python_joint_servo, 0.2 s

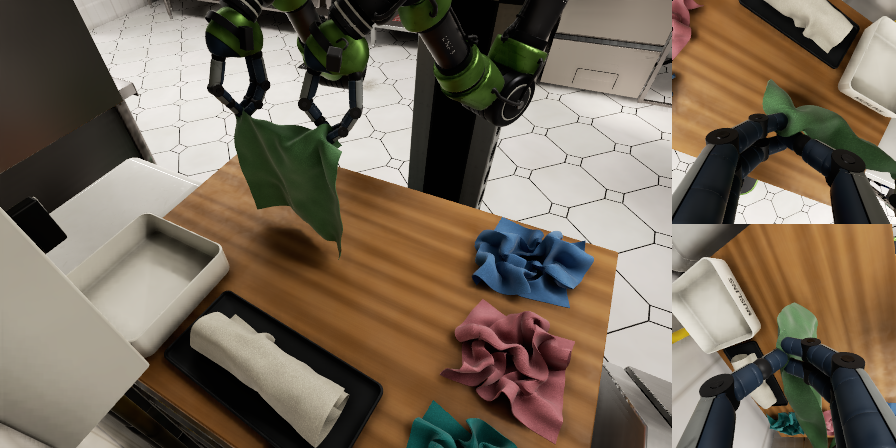R joints -5 11 137 -17 -96 -163, 521 -218 254, 24 0 -97, -91 35 -22, 0, tips 0 -5 142, 12 6 144, -12 6 144. L joints -30 19 125 17 -95 144, 520 -42 255, 33 0 -95, 35 -93 12, 0, tips 0 2 141, 12 -5 145, -12 -2 143. Torso joints 686. Base. Camera 960 251 600, -57 -39 -72, -50 87 -7
right.servo_j([-0.091, 0.188, 2.392, -0.302, -1.680, -2.844])
right.gripper.move(0.000)
right.move_thumb(0.000, -0.005, 0.142)
right.move_index(0.012, 0.006, 0.144)
right.move_middle(-0.012, 0.006, 0.144)
left.servo_j([-0.521, 0.330, 2.174, 0.289, -1.664, 2.510])
left.gripper.move(0.000)
left.move_thumb(0.000, 0.002, 0.141)
left.move_index(0.012, -0.005, 0.145)
left.move_middle(-0.012, -0.002, 0.143)
torso.move(0.686)
base.move(0.000, 0.000, 0.000)

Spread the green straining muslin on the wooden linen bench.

right.servo_j([-0.188, 0.282, 2.329, -0.343, -1.685, -2.844])
right.move_thumb(0.000, 0.012, 0.132)
right.move_index(0.012, -0.008, 0.137)
right.move_middle(-0.012, -0.008, 0.137)
left.servo_j([-0.406, 0.367, 2.190, 0.345, -1.699, 2.466])
left.move_thumb(0.000, -0.013, 0.132)
left.move_index(0.012, 0.012, 0.136)
left.move_middle(-0.012, 0.010, 0.137)
